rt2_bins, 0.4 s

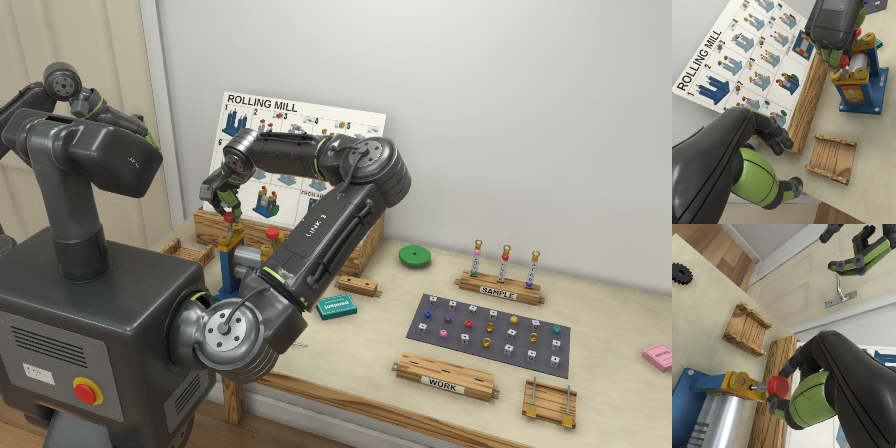R 460 37 198, 30 -8 -95, 25 97 0, 12, tips 17 29 124, 15 65 125, 6 45 63, -10 43 56, -22 42 51. L 455 262 272, 0 0 -100, -71 70 0, 35, tips 15 -22 124, 24 -71 125, 6 -72 125, -10 -40 66, -21 -39 59. Base. Camera -484 -546 821, 81 29 -51, 35 -94 2

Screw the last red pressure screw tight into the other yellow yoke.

0 128 128 132 128 128 128 255 127 128 128 128 128 128 128 128 128 128 128 128 128 128 128 128 128 128 128 128 128 162 128 128 128 128 128 128 128 128 128 128 128 128 128 128 128 128 128 128
